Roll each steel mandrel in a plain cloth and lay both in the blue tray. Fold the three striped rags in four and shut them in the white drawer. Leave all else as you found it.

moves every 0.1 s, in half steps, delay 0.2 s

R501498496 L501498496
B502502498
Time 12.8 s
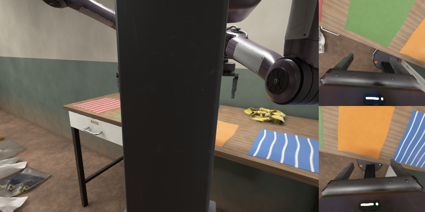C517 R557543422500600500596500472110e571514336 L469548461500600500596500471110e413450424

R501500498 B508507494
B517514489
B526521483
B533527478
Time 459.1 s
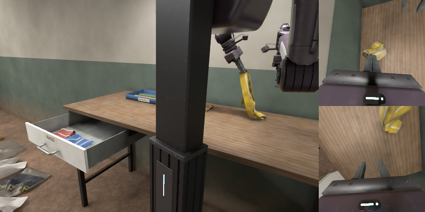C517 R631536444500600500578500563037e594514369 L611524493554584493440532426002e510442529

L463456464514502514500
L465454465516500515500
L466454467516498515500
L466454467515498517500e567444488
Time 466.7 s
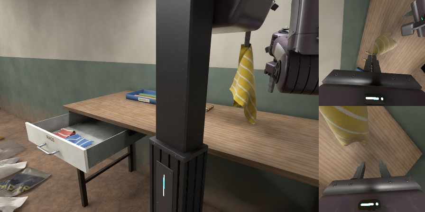C517 R626541442516593533596478515040e578510345 L606493476514593533471536411002e552392499

R490506494517520496500 L529504507498478493500
R493502497510514497500e508490473 L517502505500486496500
Re530496479
Re530498484
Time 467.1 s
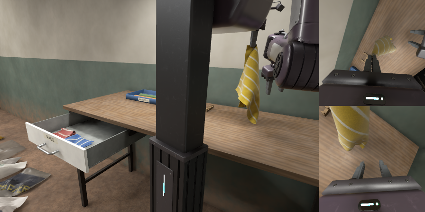C517 R624542441525588542597475496043e575506337 L613494478513593533488535407002e556394498

Re527496485
R496498500501500498500e527496487 L498498499500498500500
R494500500507508498500e543490474 L508500501498490499500
R490504498514518497500e568480464 L521502506497482497500
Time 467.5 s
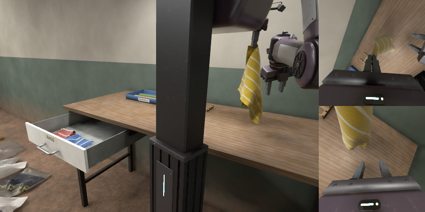C517 R625542441525587542597474495043e583505333 L614494478513593533489535407002e556394498

R489504496519522497500e574478471 L529502507498478495500
R489504496519524497500 L532504506498476495500
R488502504519524497500 L528504507498478495500e520508487
R485502511519522495500 L519502505498480495500
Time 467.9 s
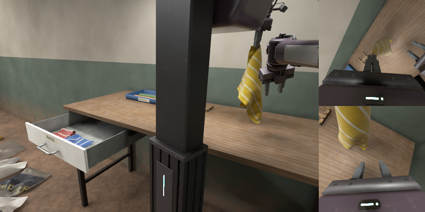C517 R623543441533582547594474480043e598501327 L619495480510594533503533406002e560397496

R479498520517522494500 L513498505498482495500
R477496525517524496500 L507498503498482495500
R477494530519524497500 L506500502498484495500
R477494530519524495500 L507502503500484496500e509500488
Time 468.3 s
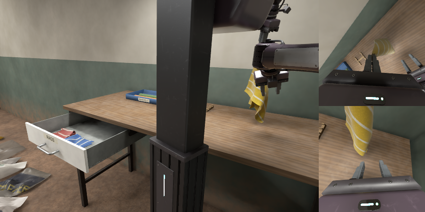C517 R620543444544574551588475460043e594505333 L624495481508594533518531407002e563398495

R477494530517524494500 L507500503499484497500e507494481
R478494528517524496500 L508498501499484497500e507494483
R478494528519524497500 L508500501498484495500e508500490
R478494528519524497500 L508500501498484495500
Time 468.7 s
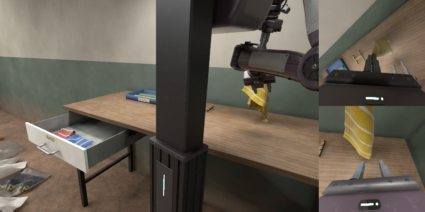C517 R616542451556565552578479441043e584510343 L626496481506594533531529409002e564397492

R478496528519524495500 L506500502497484497500
R477496530519522495500 L507500503499484497500
R478494528517522496500 L508500501499484497500
R479494526517524496500 L509500499500484496500
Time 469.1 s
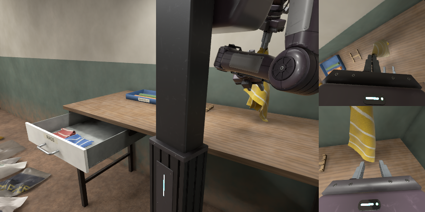C517 R611541457567555549565487426043e574511352 L628496482505595532542527413002e566399491

R479494526519522497500e471502553 L508500501500486496500
R480494522517520496500 L506500500497486497500
R484496518512516496500 L504500500499488497500
R489496511509510499500 L503500499499492497500
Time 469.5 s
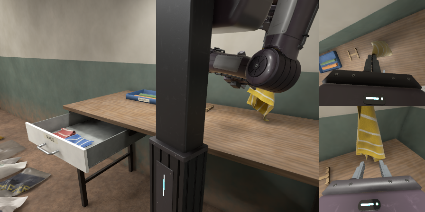C517 R607540463577547544551496414043e567511363 L630496483504595532553525419002e568400491

R494498504504506500500 L501498498
hold
R499498497 L499498497
hold
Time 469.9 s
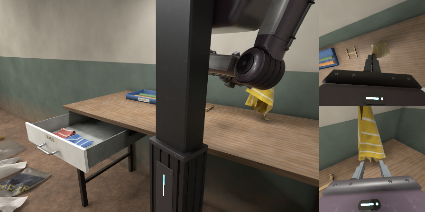C517 R605540465580544540545500411043e564511366 L631496483503595531557523421002e568401491

hold
hold
hold
L496500499
